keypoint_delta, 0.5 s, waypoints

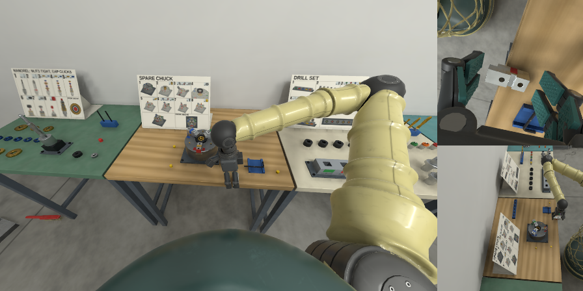R 57 518 339, 17 99 0, 4 -1 100, 79. Base. Head -15 45. Camera 1425, 0 71 71, 100 0 0

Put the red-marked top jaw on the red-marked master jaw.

R500526501498499494502501502 B500500500 E505498
